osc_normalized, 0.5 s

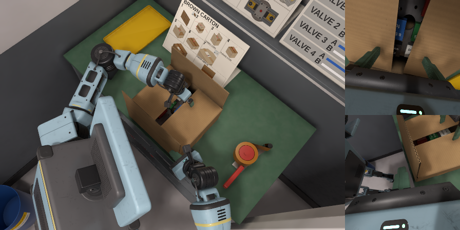R 397 37 1120, -23 70 -68, 95 31 0, 0. L 554 297 1012, 25 4 -97, -40 91 -6, 110. Base. Camera 261 -204 2199, 17 34 -93, 93 -38 3

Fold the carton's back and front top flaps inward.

[0.225, 0.294, -0.021, -0.035, -0.011, -0.113, 1.00, 0.000, 0.000, 0.000, 0.000, 0.000, 0.000, -1.00, 0.000, 0.000, 0.000]
